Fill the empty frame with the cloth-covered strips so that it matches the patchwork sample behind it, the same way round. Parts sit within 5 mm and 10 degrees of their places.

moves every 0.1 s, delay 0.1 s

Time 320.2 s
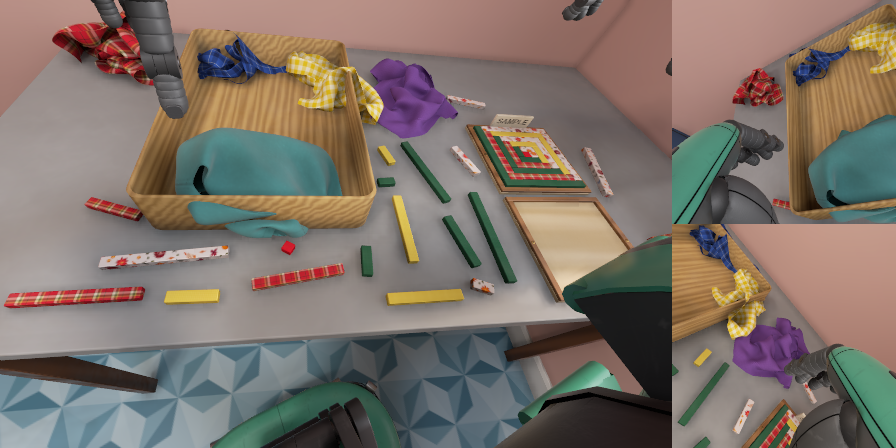C555 R575520327500600501458499591096t515488623i521606624m504606625r487607622l472604602e618499233 L471526301500600500541500409096t515512623i521394624m504394625r487393622l472396602e405491241 E474542

hold
Rm500498500
Ri498500500m500481499r500489501l500498501
Ri496500500m500456485r500458494l502476507
Ri495500500m502446462r502437467l506446496
Rm502461457r503451448l507440468
Ri498500500m502484470r502479458l505463455
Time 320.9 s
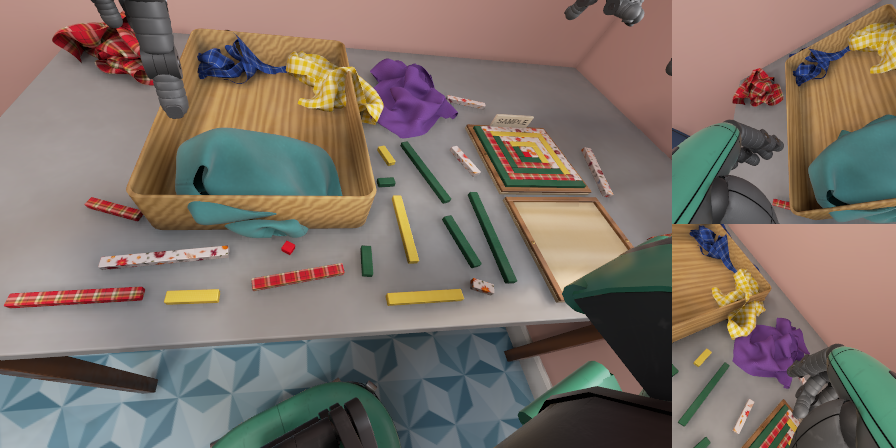C555 R575520327500600501458499591076t515488623i517605624m505552598r489549601l476561605e618499233 L471526301500600500541500409096t515512623i521394624m504394625r487393622l472396602e405491241 E474542

Rl501490466
Rm500499494
Ri500499500m500500496r500501495l500501494
R500499500t500506501i500494501m500500497
R500498500t500511501i500489501
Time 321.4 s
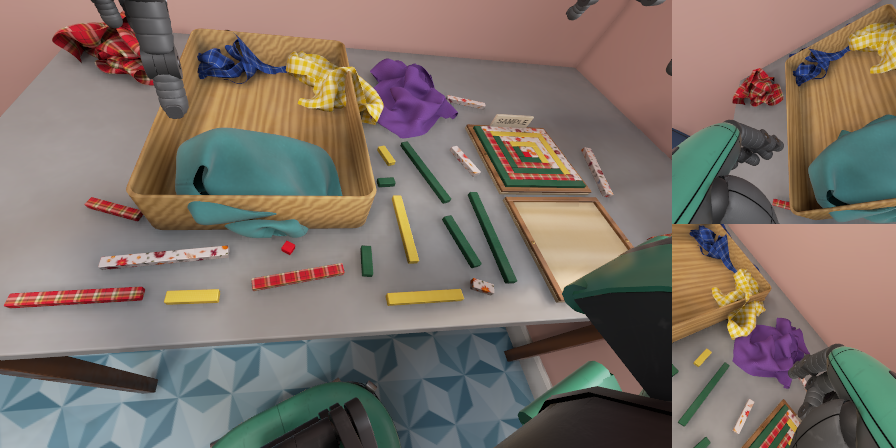C555 R575520327500600501458499591071t515488623i515604624m506544575r490540568l478539561e618499233 L471526301500600500541500409096t515512623i521394624m504394625r487393622l472396602e405491241 E474542

Rt500512501i500486498r500500499
Rt500511499i500486492
Rt500511493i500487484
Rt500513485i500489486
Rt500510484i501490491
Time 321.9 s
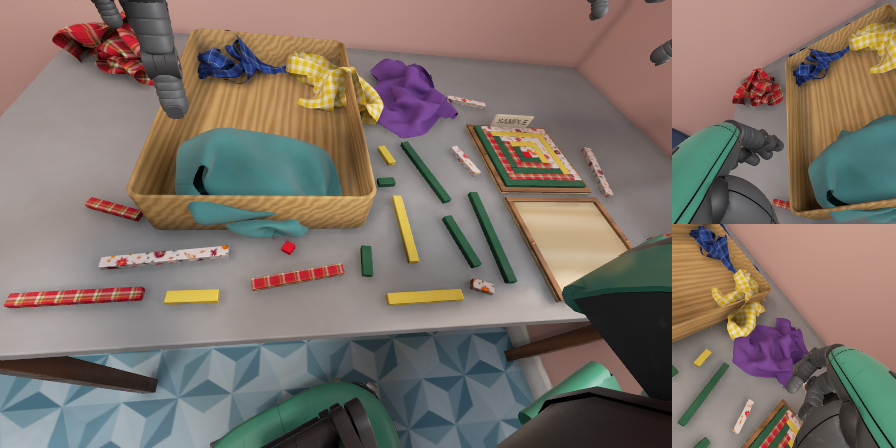C555 R575520327500600501458499591039t515508620i516580613m506544574r490540566l478539560e618498233 L471526301500600500541500409096t515512623i521394624m504394625r487393622l472396602e405491241 E474542

Rt501508489i502490497
Rt501511496i501490500
Rt501510498i500495500
Rt501510499i500495500
R500499499t500497499i501498499 L500499499
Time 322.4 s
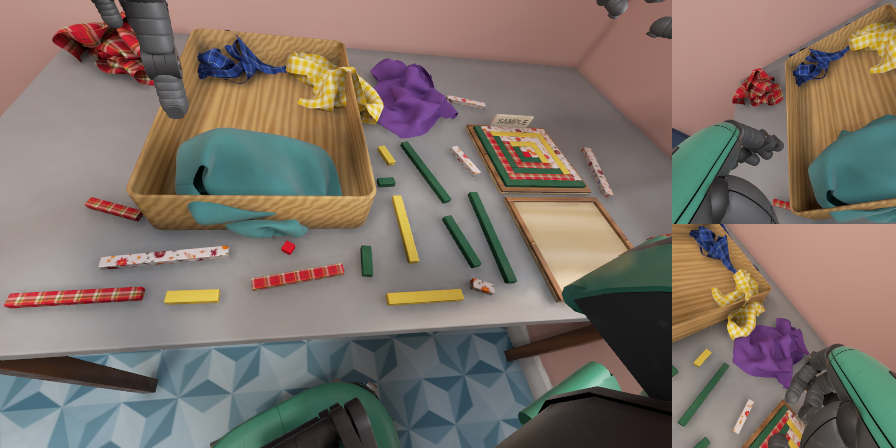C555 R575520327500600501458499591016t517525606i517567608m506544574r490540566l478539560e618498233 L471526301500600500541500409096t515512623i521394624m504394625r487393622l472396602e405491241 E474542

R500495499i500499500 L500495499e499502502
R501489498t500499500i500498500e507500504 L500489498e500502505
R501482498501500500500e511497506 L501482498501500500500e501497505
R501477498t500504500e511490507 L501477498e503492503
R501473498t500504500e509483507 L501472499e504488502
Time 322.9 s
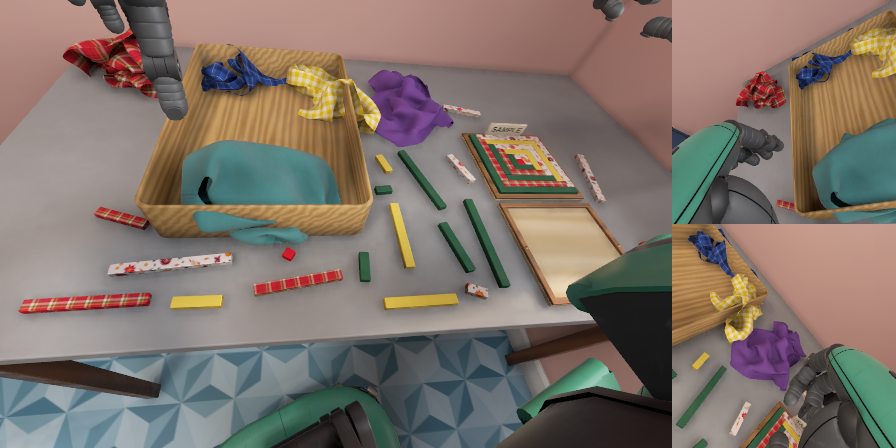C554 R574520329500600502458498591014t517525606i518564608m506544574r490540566l478539560e619504237 L470526302500600500541501409096t515512623i521394624m504394625r487393622l472396602e404496244 E474542

R500472499500500500500t500502500e508481507 L500472499e505487501
R499474500t500502499i500497499m500500499r500500499l501500499e506480506 L500474500500500501500e505485499
R499479501t501504499i501495498m500500497r500500497l501500497e505480504 L500479500e504486498
R499480500t501505499i501494498m500500497e505481503 L500480501e503486498
R500479500t500499501i500502501m500500502r500500501l500500501e505481503 L500479500e503486497
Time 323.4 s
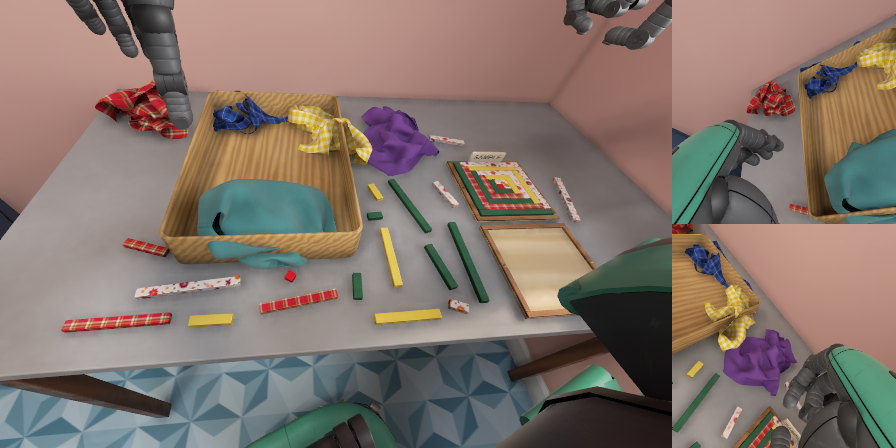C551 R571522335500600501457499590007t517530605i518561606m506544572r490540564l479539558e620509247 L467527308499600500542501409096t515512623i521394624m504394625r487393622l472396602e403504250 E474542

R500479500t500499501m500500502l500500502e504481503 L500480500e503486497
R500482500m500500502e504482502 L500483500e502487497
R500482500m500500501e504481502 L499482500e502487498
R499478501e504479503 L499478500e503486498
R500477501e503478504 L500477501e504486498
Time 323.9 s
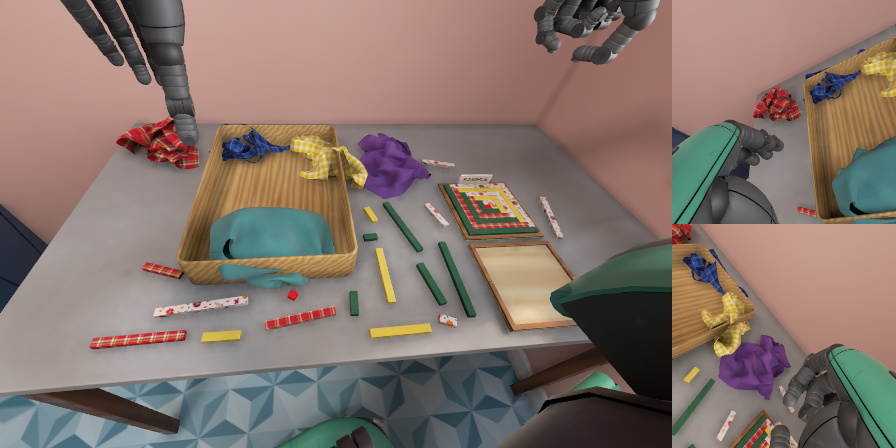C548 R568525340500600501457499590009t518530606i518564608m506543574r490540566l479539559e620513253 L464530313499600501542501409096t515512623i521394624m504394625r487393622l472396602e403510253 E474542

R499478500e503480504 L500479501e504487499
R499479501e503480504 L499480501499500499500e504489500
R499482501e502479503 L499482501e504491500
R500487501499500500500e502480500 L499487501e503495501
R499494501e501488501 Le503503503
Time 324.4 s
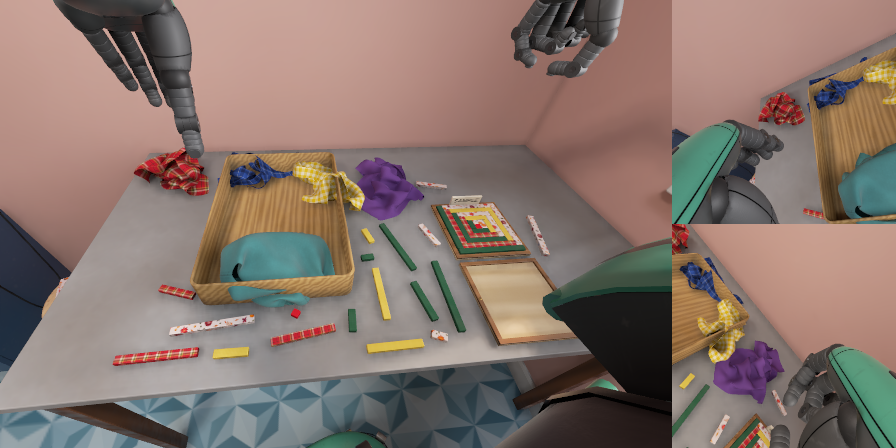C546 R566527346500600501457499590009t518530606i518564608m506543574r490540566l479539559e619515260 L462534318500600500542500409096t515512623i521394624m504394625r487393622l472396602e402517257 E474542

hold
hold
hold
hold
hold
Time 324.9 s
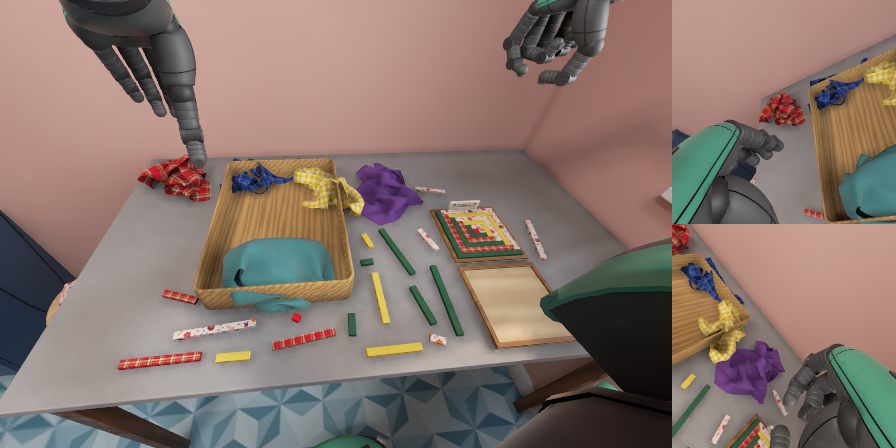C545 R565529347500600500457500590009t518530606i518564608m506543574r490540566l479539559e619515261 L462535319500600500542500409096t515512623i521394624m504394625r487393622l472396602e403520258 E474542

B500498500
L500499500 B499492498
B498484497
R504500501500500500500 B497476495
B496468494
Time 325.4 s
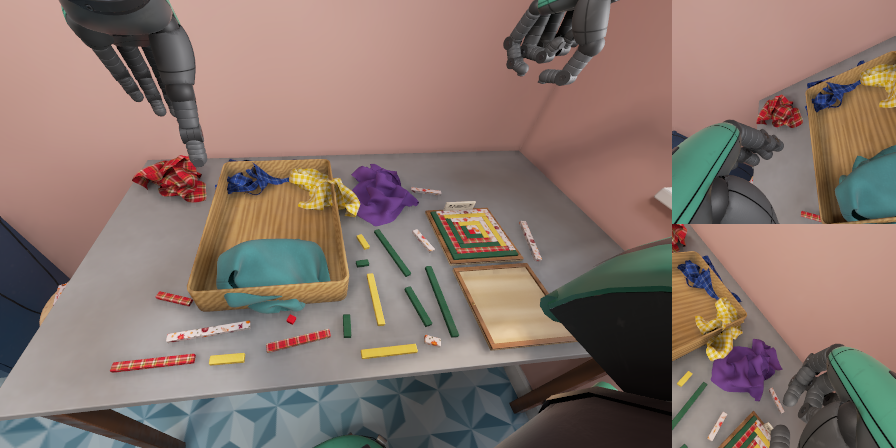C545 R565529347500600501457499590009t518530606i518564608m506543574r490540566l479539559e619515261 L462535319500600500542500409096t515512623i521394624m504394625r487393622l472396602e403520258 E474542

B495461492
B494456491
R501500500 B494453490
B494450490
B494449490
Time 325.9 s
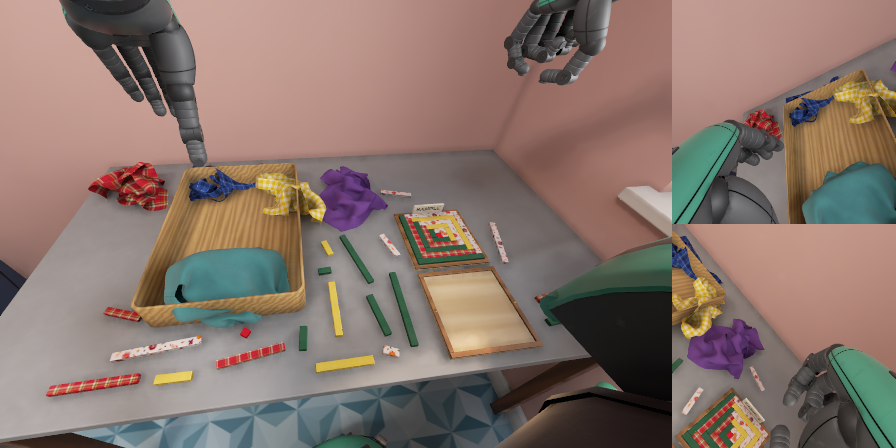C545 R565529347500600501457499590009t518530606i518564608m506543574r490540566l479539559e616515261 L462535319500600500542500409096t515512623i521394624m504394625r487393622l472396602e400520257 E474542

B493449490
B493450490
B494453491
B495458492
B496464493
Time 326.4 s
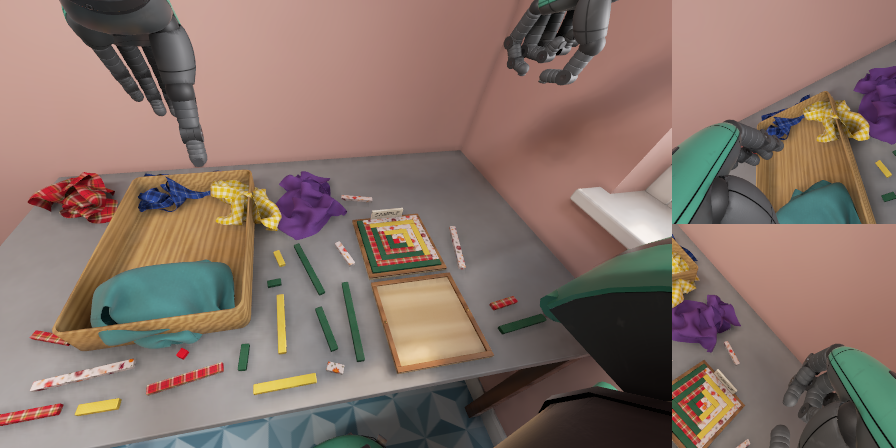C545 R565529347500600501457499590009t518530606i518564608m506543574r490540566l479539559e616515260 L462535319499600500542500409096t515512623i521394624m504394625r487393622l472396602e400520258 E474542

B496470494
B497478495
B498486497
hold
hold
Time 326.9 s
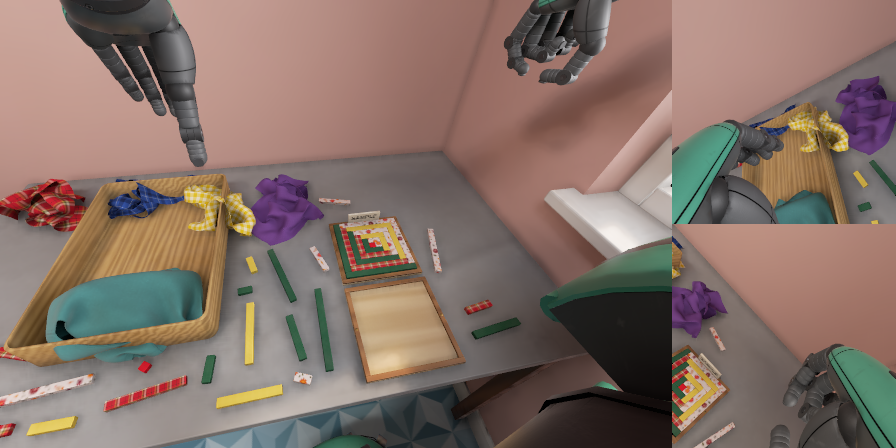C545 R565529347500600500457499590009t518530606i518564608m506543574r490540566l479539559e618515261 L462535319499600500542500409096t515512623i521394624m504394625r487393622l472396602e402520258 E474542

hold
hold
hold
hold
hold
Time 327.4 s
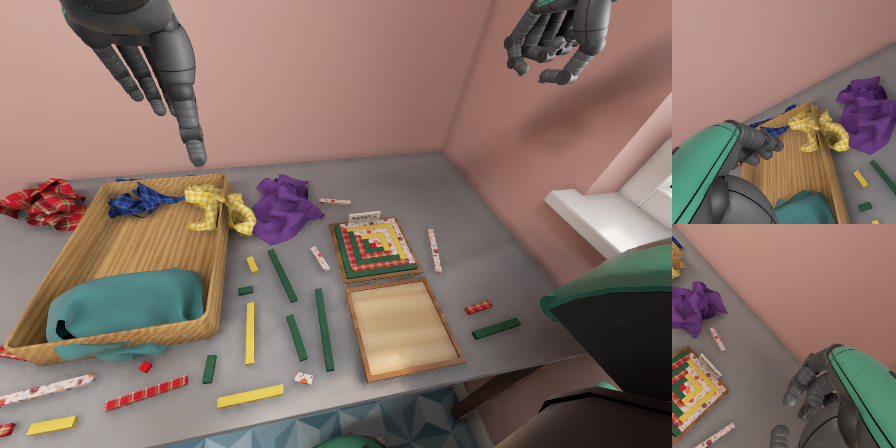C545 R565529347500600501457499590009t518530606i518564608m506543574r490540566l479539559e619515261 L462535319500600500542500409096t515512623i521394624m504394625r487393622l472396602e403520259 E474542

hold
hold
E499510
E497533
E495560
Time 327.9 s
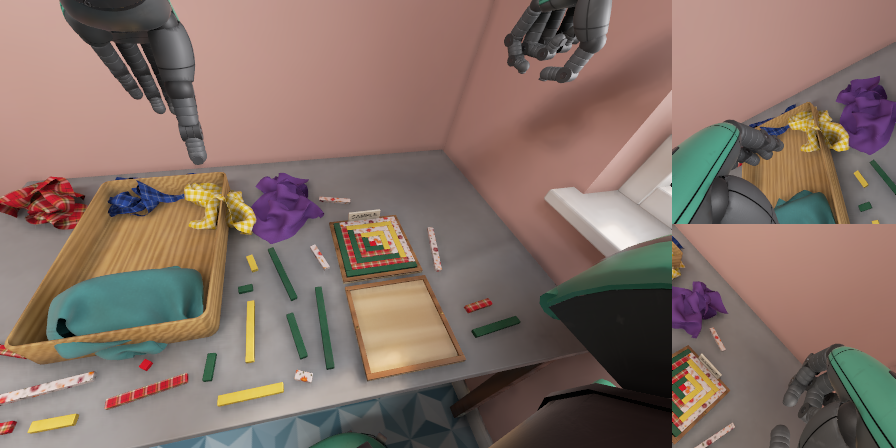C546 R565528347500600501457499590009t518530606i518564608m506543574r490540566l479539559e619514261 L462535319500600500542500409096t515512623i521394624m504394625r487393622l472396602e403520259 E474542

E493575
E494567
hold
hold
hold
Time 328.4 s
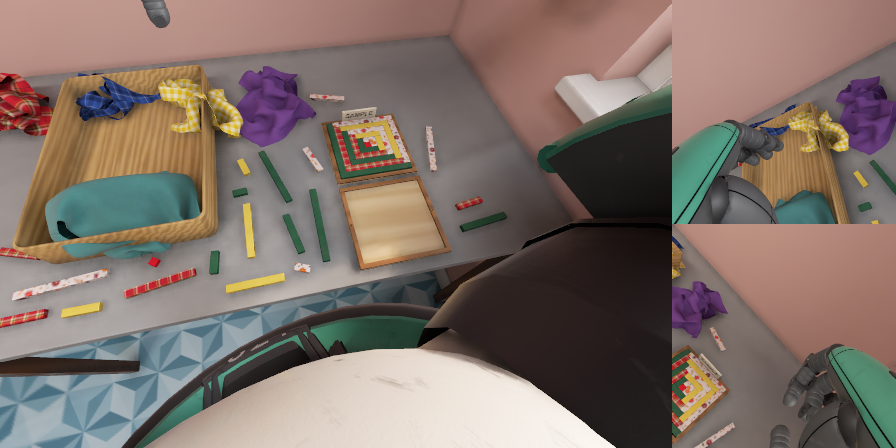C563 R562522354500600501454499589009t518530606i518564608m506543574r490540566l479539559e618508270 L459529323500600500545500411096t515512623i521394624m504394625r487393622l472396602e402514261 E473560

hold
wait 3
R499501500
R496508502500498500500
R489521506499494499500
R480538510498489498500e498512519
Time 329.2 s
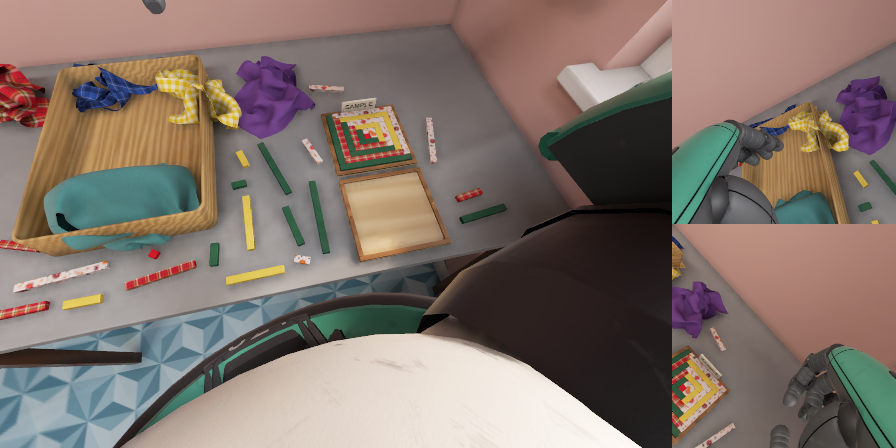C564 R561523355500600501453499588009t518530606i518564608m506543574r490540566l479539559e618508270 L459528323500600500545500411096t515512623i521394624m504394625r487393622l472396602e402514261 E473561

R469554512497483497500e497518528
R457568509497478496500e494522534
R447578501498474496500e491524536
R438586488498470497500e488527537
R432586475499467499500
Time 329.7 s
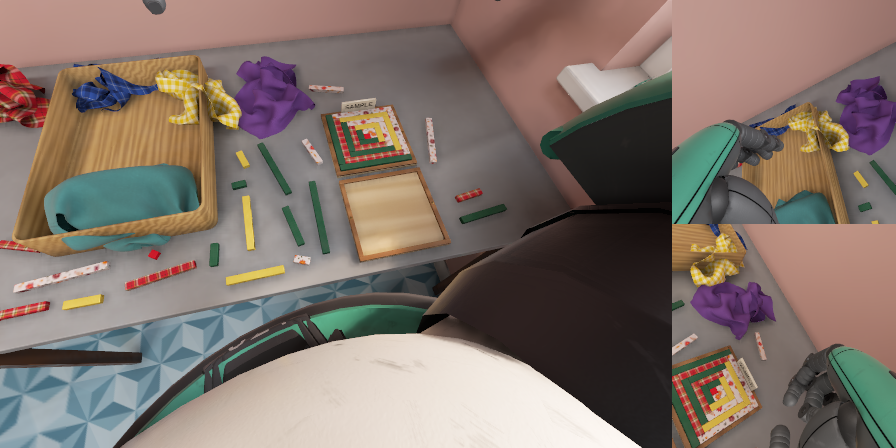C564 R544552359506600496428507569009t518530606i518564608m506543574r490540566l479539559e615517284 L459529323500600500545500411096t515512623i521394624m504394625r487393622l472396602e402514261 E473561

R430585461499464500500
R432578449500464501500
R439569441501465503500e478524530
R448557437501468504500e478521525
R459544440501472505500e479516521
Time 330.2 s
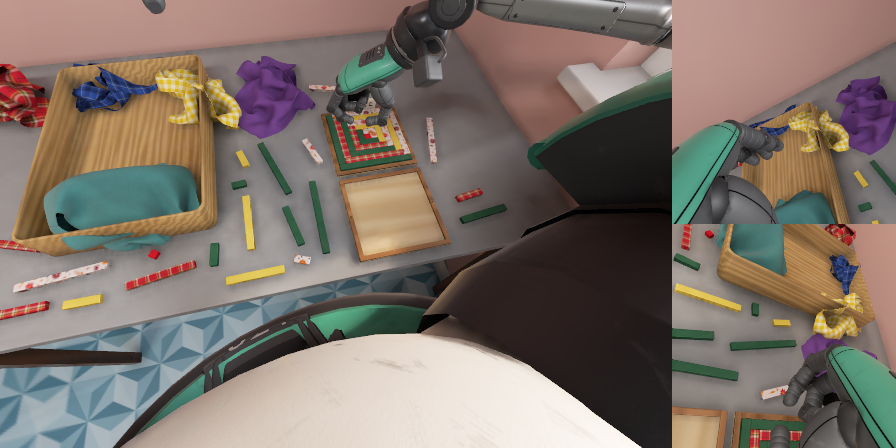C564 R510593339509600500402509516009t518530606i518564608m506543574r490540566l479539559e605531303 L459528323500600500545500411096t515512623i521394624m504394625r487393622l472396602e402514261 E473561

R470533447499478505500e483515515
R481521462500484504500e488509510
R490512477500491503500
R496504491
hold
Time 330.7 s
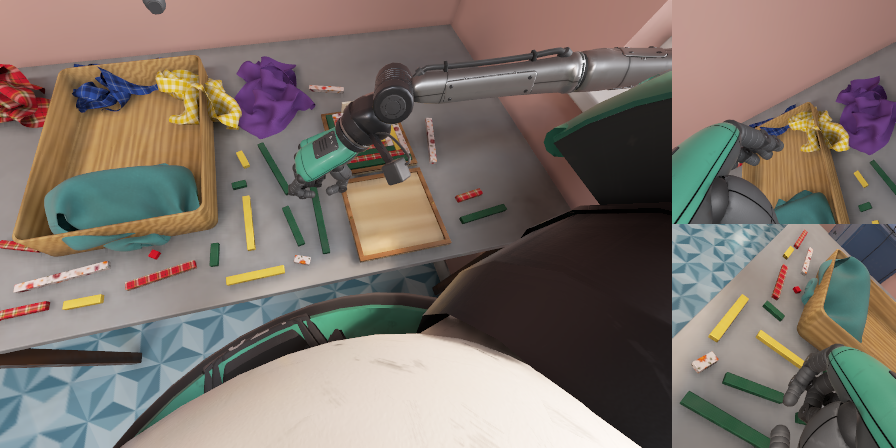C564 R496609317502600502402503481009t518530606i518564608m506543574r490540566l479539559e597538310 L459529323500600500545500411096t515512623i521394624m504394625r487393622l472396602e402514261 E473561

R500499500500500500500
hold
R499502501
R499513504499500500500
R498525506498500499500
R499536505
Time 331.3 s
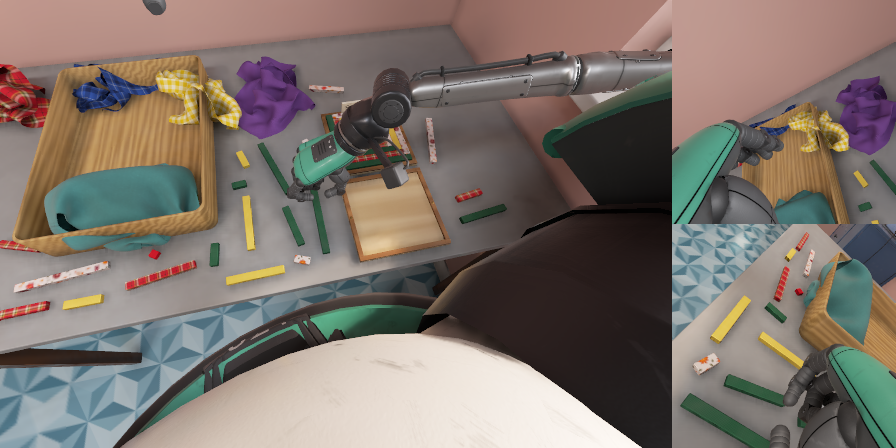C564 R495611318502600502402502480009t518530606i518564608m506543574r490540566l479539559e596539311 L459529323500600500545500411096t515512623i521394624m504394625r487393622l472396602e402514261 E473561

R499540503
R500534501
R500524500
R500512499
hold
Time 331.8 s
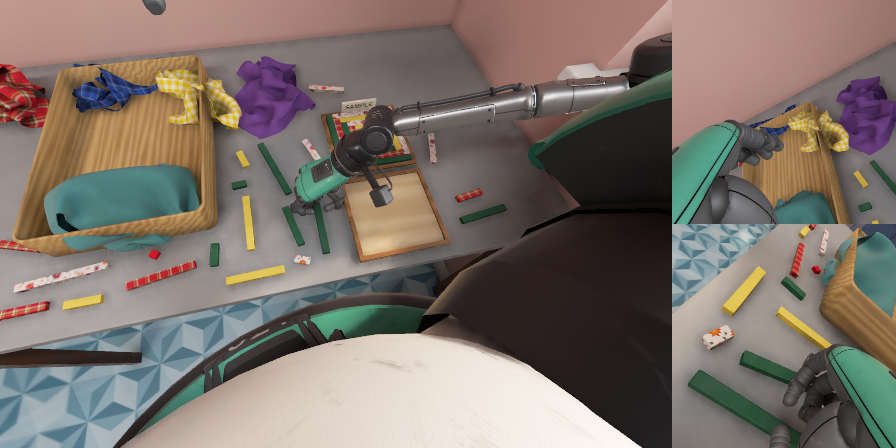C564 R494628319503600500402503480009t518530606i518564608m506543574r490540566l479539559e591545313 L459529323500600500545500411096t515512623i521394624m504394625r487393622l472396602e402514261 E473561

hold
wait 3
R500499501
hold
hold
hold
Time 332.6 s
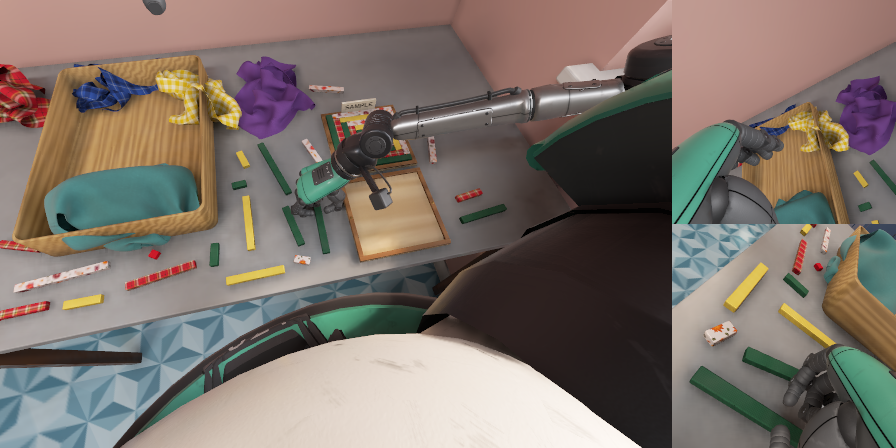C564 R495629319503600501402503480009t518530606i518564608m506543574r490540566l479539559e591546313 L459529323500600500545500411096t515512623i521394624m504394625r487393622l472396602e402514261 E473561

R500506499500499500500t500498500i499502500
R500513499
R500515499
R500512500
R500509500
R500507500
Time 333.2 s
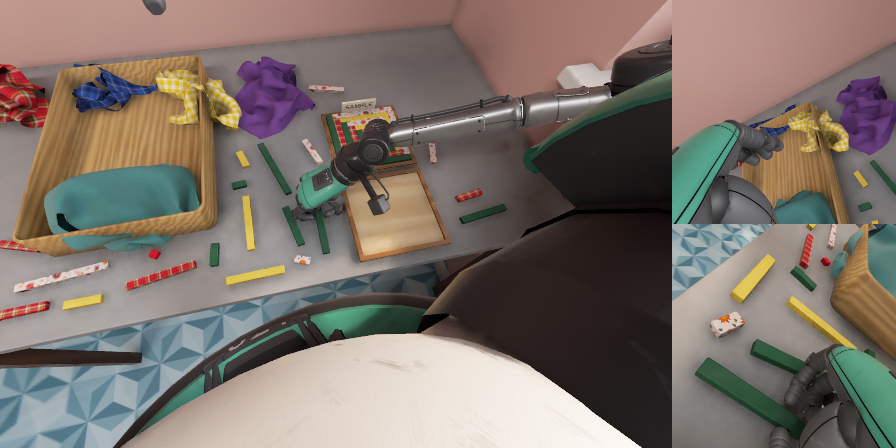C564 R494634319503600500402503479012t518528606i517566608m506543574r490540566l479539559e590548313 L459529323500600500545500411096t515512623i521394624m504394625r487393622l472396602e402514261 E473561

R500505499
R501505499i500501501
hold
R502505500i500502502
Ri499503503
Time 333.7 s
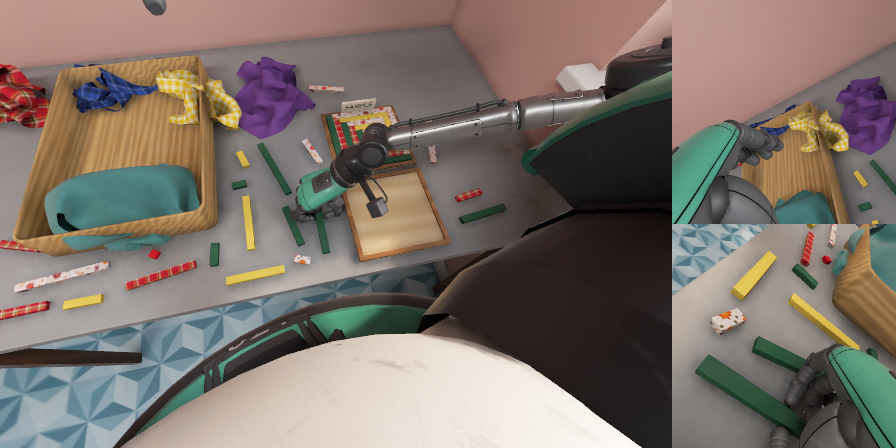C564 R494636320502600501402502480011t518528606i518564606m506543574r490540566l479539559e589549313 L459529323500600500545500411096t515512623i521394624m504394625r487393622l472396602e402514261 E473561

R502505499
R502504499t499502501i499500503
R502500500t500502500i500500501m500500499
R503496500t500505499i500497500m500500497r500500498l500501498
R502495500500501499500t501506498i501494498m500500497r500500497l501500497
R500495500t500499501i500500501m500500501r500500501l500500501
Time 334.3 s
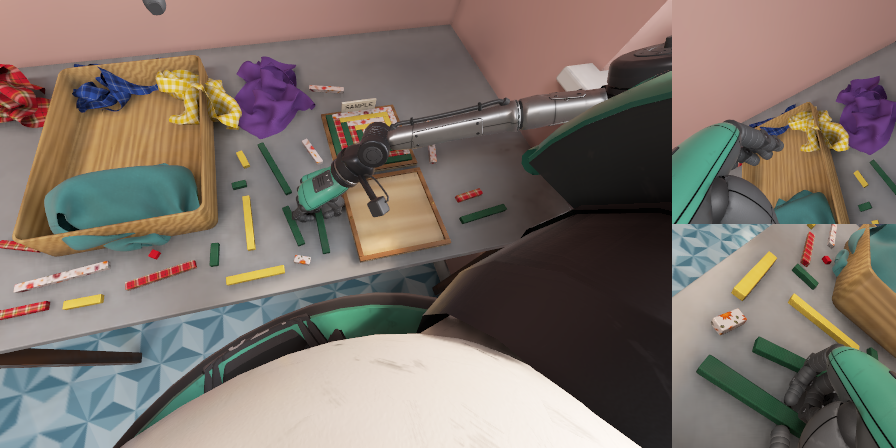C564 R495635319502600500402503480008t517530606i518564607m506543573r490540565l479539559e590548313 L459529323500600500545500411096t515512623i521394624m504394625r487393622l472396602e402514261 E473561

Rt500497501l500500502
Rl500500502
Rt500502500i500497500
R500499500t500504500i501495500
Rt500504500i501495500
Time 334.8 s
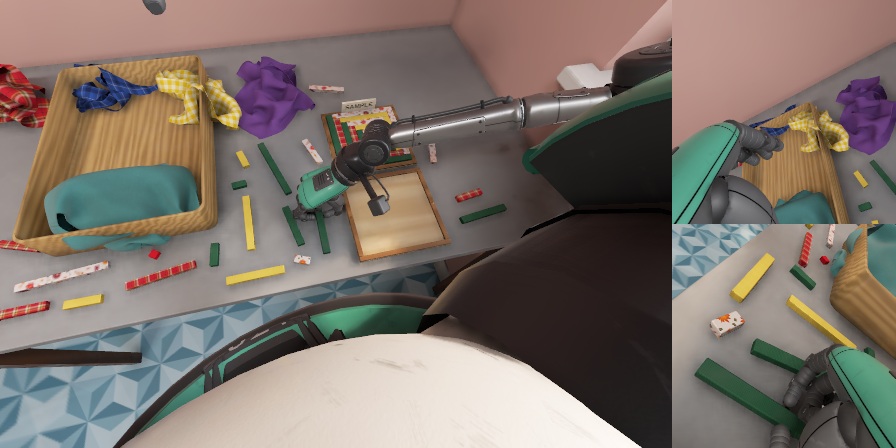C564 R495634319503600500402503481008t518530606i518563608m506543574r490540566l479539559e590548313 L459529323500600500545500411096t515512623i521394624m504394625r487393622l472396602e402514261 E473561

Rt500503500i501495500
Rt500499499i500499499
Rt500502498i500497497m500500499r500500498l500500499
Rt500505497i500495497m500500497r500500497l501500497
Rr500500497
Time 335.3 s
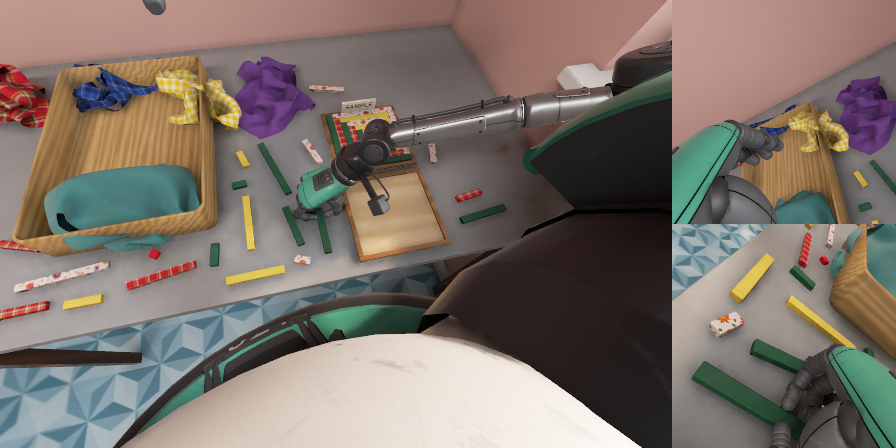C564 R495634319503600500402503480004t518532606i519559608m506543574r490540566l479539559e590548313 L459529323500600500545500411096t515512623i521394624m504394625r487393622l472396602e402514261 E473561

Rt501506497i501493497m500500497r500500497l501501497
Rm500500497r500500497
Rm500500497r500500497l500500498
Rm500500497r500500497l500500498
hold
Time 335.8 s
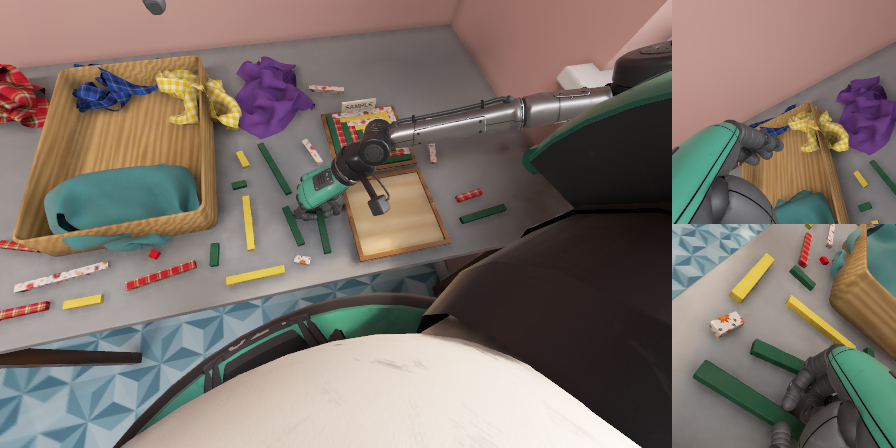C564 R495634319503600500402503480004t518533606i518559608m506543569r490540561l479540555e590548313 L459529323500600500545500411096t515512623i521394624m504394625r487393622l472396602e402514261 E473561

Rm500500497r500501497l500501498
hold
R500499500m500500497l500501498
R500496500m500501498r500501499e499496502
R501491500500499500500
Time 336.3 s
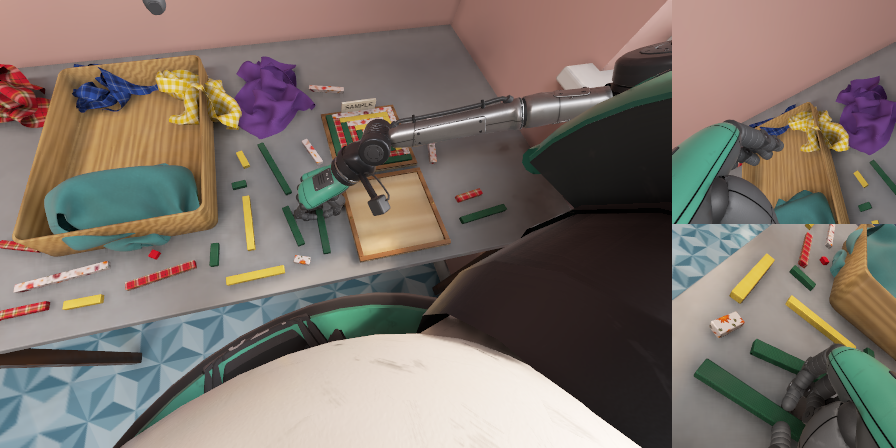C564 R495634319503600500402503480004t518533607i518559608m506544564r490541557l478541552e590548313 L459529323500600500545500411096t515512623i521394624m504394625r487393622l472396602e402514261 E473561

R506480498500494500500
R514470496500486500500m500501499r499501499l500501499
R529469492500472499500
R542475488499460499500
R549485484499453499500
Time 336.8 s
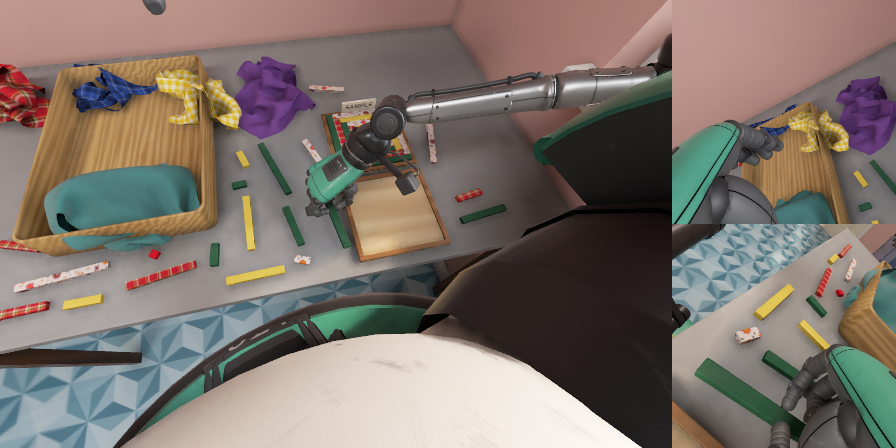C564 R503622317503600502411504455004t518533607i518559608m506545562r490542556l478542551e595542311 L459529323500600500545500411096t515512623i521394624m504394625r487393622l472396602e402514261 E473561

R550493483499450500500
R551499483499449499500
R552501483498449499500
R550505483499451498500
R546511484499455498500
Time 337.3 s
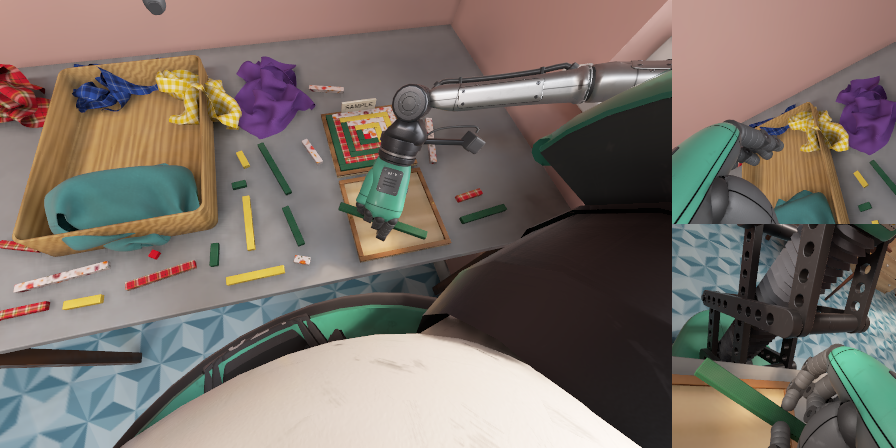C564 R528619308501600503477503403004t518533607i518559608m506545562r490542556l478542550e601538307 L459529323500600500545500411096t515512623i521394624m504394625r487393622l472396602e402514261 E473561

R535518488499466498500
R523520492499478499500
R511515496500488499500
hold
R501501500
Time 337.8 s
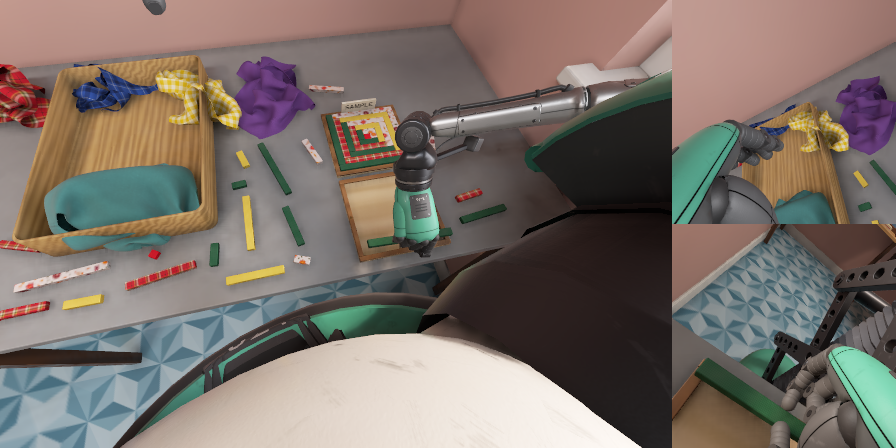C564 R541627304500600504521503402004t518533607i518559608m506545562r490542556l478542550e601539306 L459529323500600500545500411096t515512623i521394624m504394625r487393622l472396602e402514261 E473561

hold
R500500499
R498503498500500496500t499507496i501494497r500501500e493502507
R495507497501499493500
R496508499
R498507499501499498500
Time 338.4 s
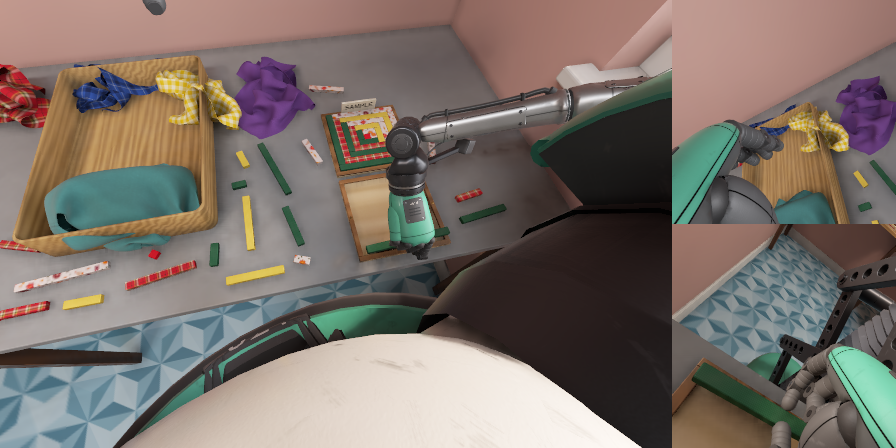C564 R540629303507600504522503403004t517533606i518559608m506545562r490543556l478542550e598540308 L459529323500600500545500411096t515512623i521394624m504394625r487393622l472396602e402514261 E473561

R498504499
R496501498
R497502499500500503500
R499504500499500505500
R501504497499500505500
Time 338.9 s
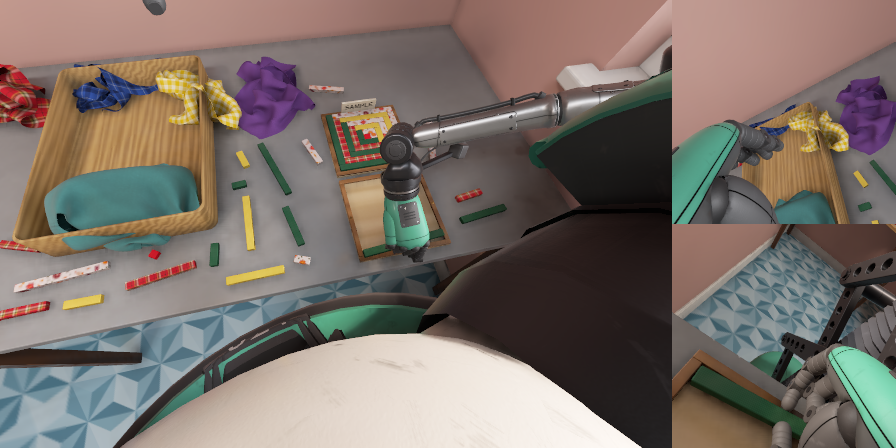C564 R539631303505600505523504403004t517533606i518559608m506545562r490543556l478542550e597542309 L459529323500600500545500411096t515512623i521394624m504394625r487393622l472396602e402514261 E473561

R502502493
R502503493
R501505495
hold
hold
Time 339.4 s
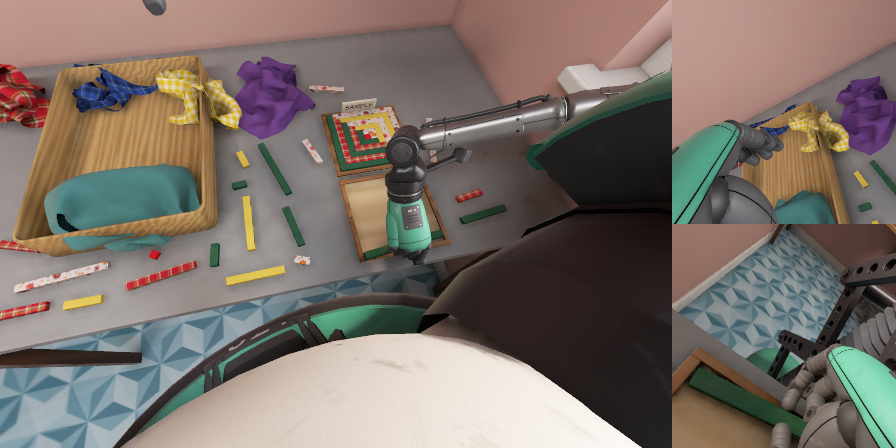C564 R539632302502600505523504403005t517532607i518558607m506545562r490543556l478542550e598542308 L459529323500600500545500411096t515512623i521394624m504394625r487393622l472396602e402514261 E473561

R502502495t501506498i501495499
R502500495t500502499i500498500
Rt500500499i500501500
Rt500499499i500502499
Rt500498500i499503500
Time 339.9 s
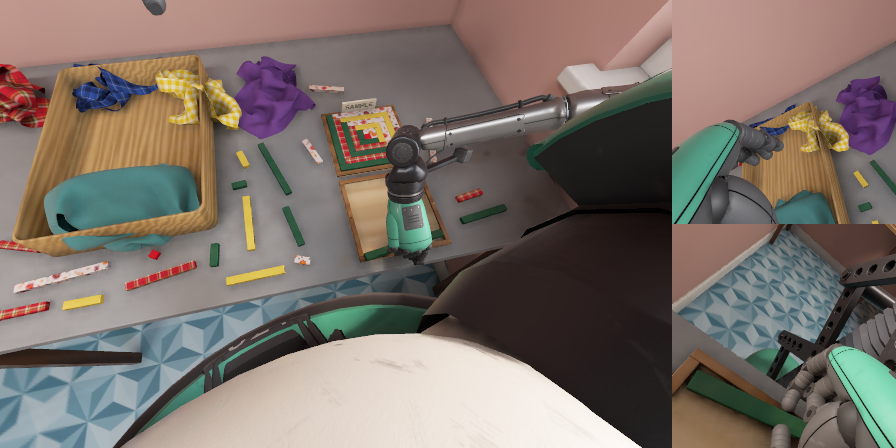C564 R539632301502600504523504403006t517531607i518559607m506545562r490543556l478542550e598541308 L459529323500600500545500411096t515512623i521394624m504394625r487393622l472396602e402514261 E473561

Rt500497500i499503500
Rm500500501
hold
Rt501501500i500502500m500499505r500500503l500499501
Ri500502501m500498507r500498506l501498505
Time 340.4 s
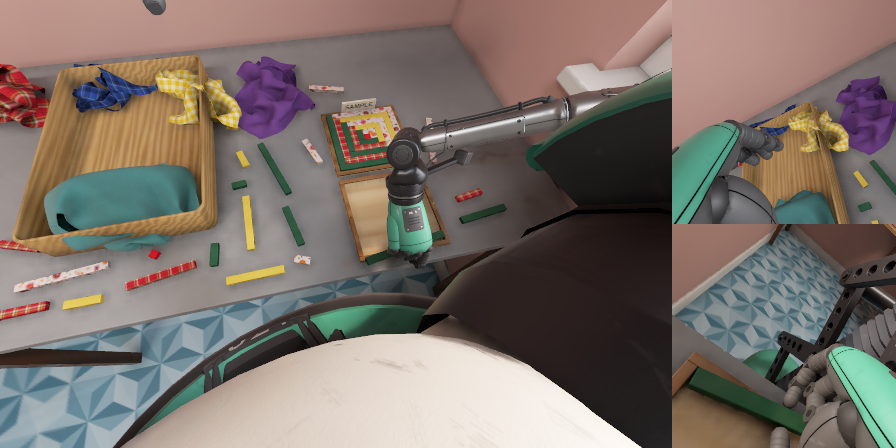C564 R539632301502600504523504403010t517528607i518562607m506545563r490543556l478542550e598542308 L459529323500600500545500411096t515512623i521394624m504394625r487393622l472396602e402514261 E473561

R499499500t500498500i499505501m500498508r500496505l501497505
R497499499m500500506r500498505l501499505
R493500497r500499504l500500504
R488500495m500500502r500501503l500500504
R483500494m500500501r500500502l500500502
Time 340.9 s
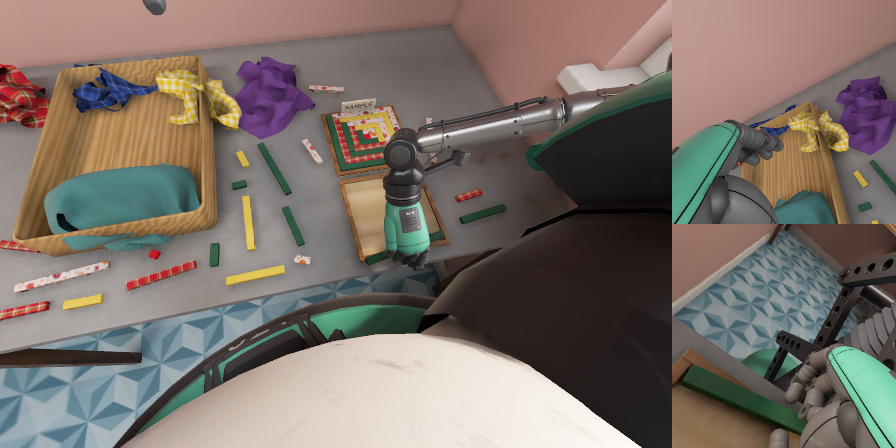C564 R538632300502600504523504403014t517527607i517567608m506544573r490540564l478539558e598542308 L459529323500600500545500411096t515512623i521394624m504394625r487393622l472396602e402514261 E473561

R481500493m500500501
R483500496
R488500502
R493500508
R496500510
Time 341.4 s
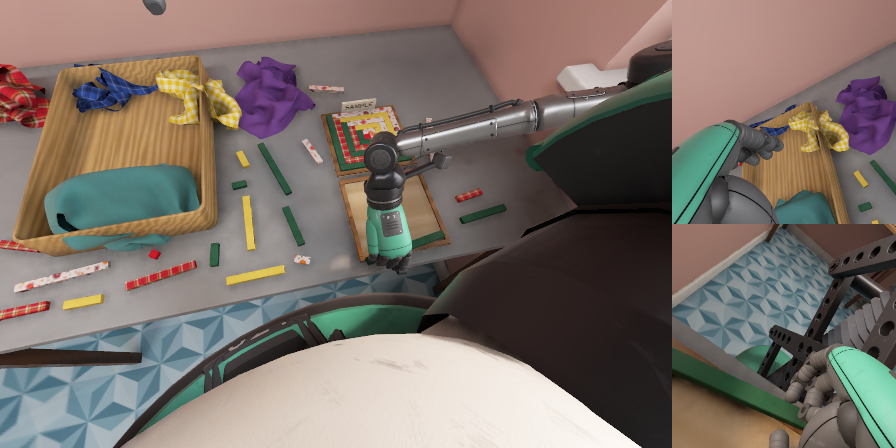C564 R530632299502600504523504403014t517526607i517567608m506543574r490540566l478539559e592546312 L459529323500600500545500411096t515512623i521394624m504394625r487393622l472396602e402514261 E473561

R498500510
R498500509
R498501507
hold
R500500501
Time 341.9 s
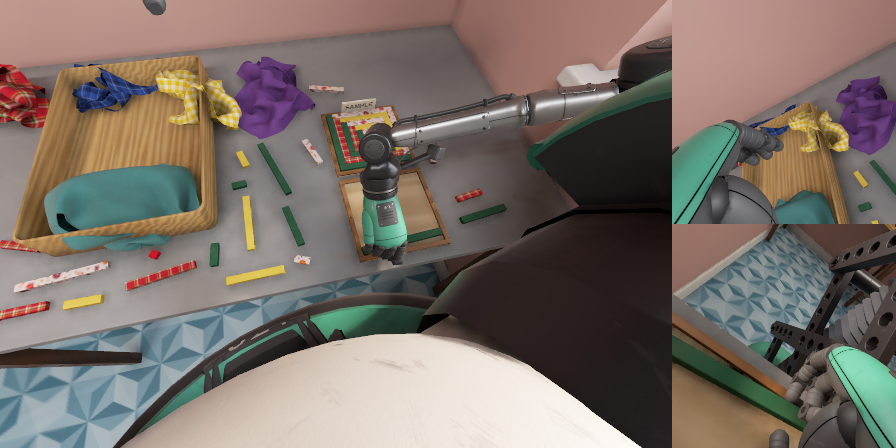C564 R529632304502600504523504403014t517526607i517567608m506543574r490540566l478539559e591546313 L459529323500600500545500411096t515512623i521394624m504394625r487393622l472396602e402514261 E473561

hold
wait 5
R508500500t500502499i500498499
R516500500t501504499i501496499m500500498r500500498l501500499
R521500500t500501500i500499500m499500500r500500501l501500500
R521500499t500502500i500498500m500500499r500501500
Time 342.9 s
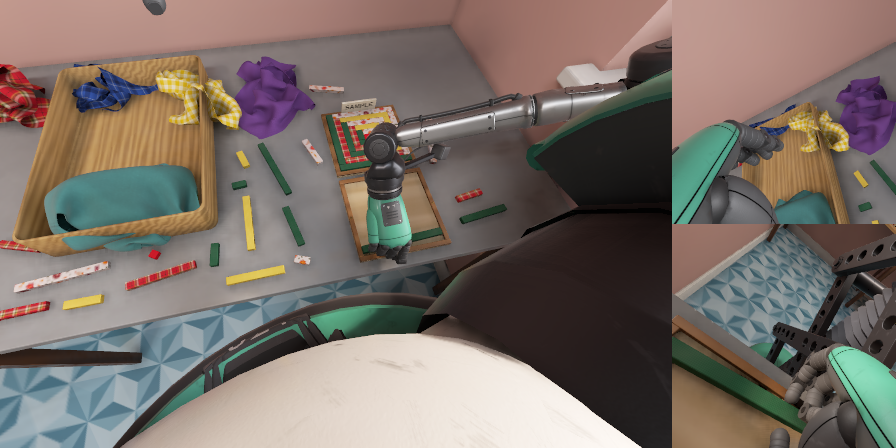C564 R532632304502600504523504403011t517528606i517566607m506543574r490540565l478539559e593545312 L459529323500600500545500411096t515512623i521394624m504394625r487393622l472396602e402514261 E473561

R515500497t500500501m500500501r500500501l500500501
R508500494t500500499
R503500493t501503499i501496499m500500499r500500499l500500499
R502500494t500501500i500500501m500500501r500500501l500499500
Ri500501501r500500501l500500501
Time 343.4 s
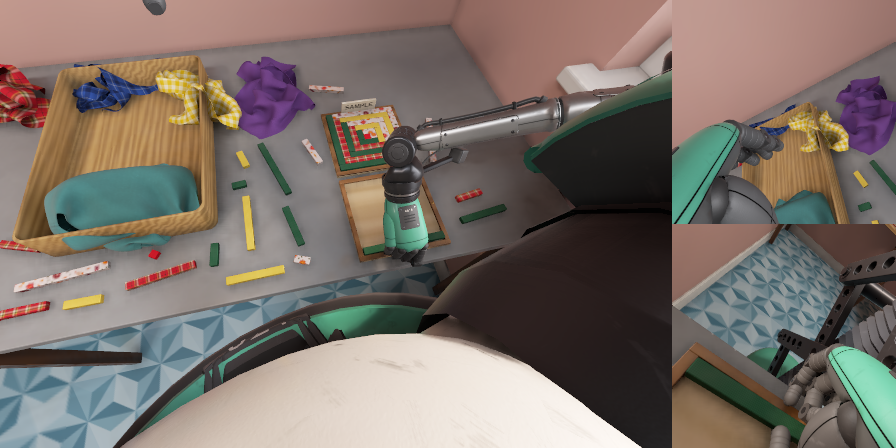C564 R538633302502600504523504403009t517530606i518563607m506543573r490540566l479539559e597543308 L459529323500600500545500411096t515512623i521394624m504394625r487393622l472396602e402514261 E473561

Rt500501500r500500501l500500501
hold
hold
R501497498
R499492498499501500500
R493483503499504500500t500502499
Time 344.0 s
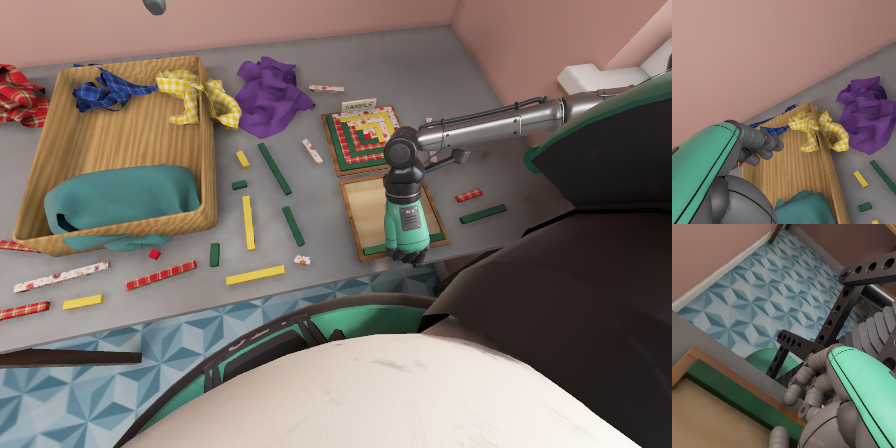C564 R538632301502600504523504403010t517529607i518564608m506543574r490540567l478539560e598542308 L459529323500600500545500411096t515512623i521394624m504394625r487393622l472396602e402514261 E473561

R483476511500509500500
R467478522500517500500t500500499e488498512
R454486530500524500500t500499500e477504519
R447494535500527500500
R446498536500528500500
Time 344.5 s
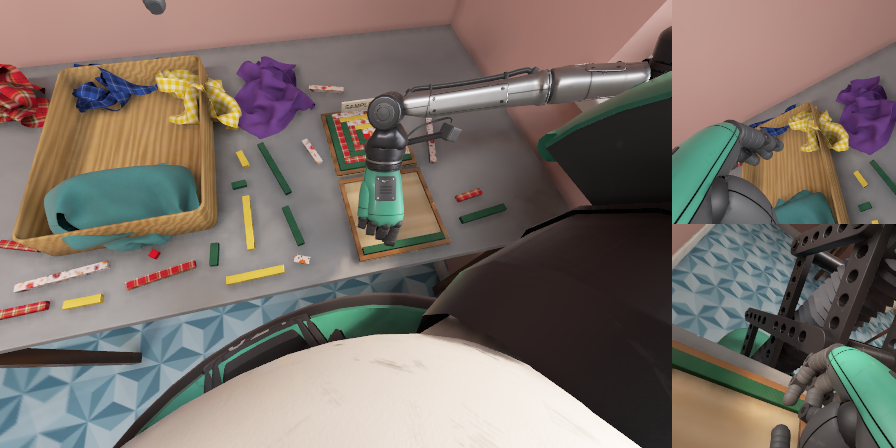C564 R524622311503600503496503400009t517530606i518564608m506543574r490540567l478539560e594541312 L459528323500600500545500411096t515512623i521394624m504394625r487393622l472396602e402514261 E473561

R446500536500529501500
R446500536501529501500
R446500535501529501500e469508514
R445500535501528501500e467507513
R445501536501528501500e467507511
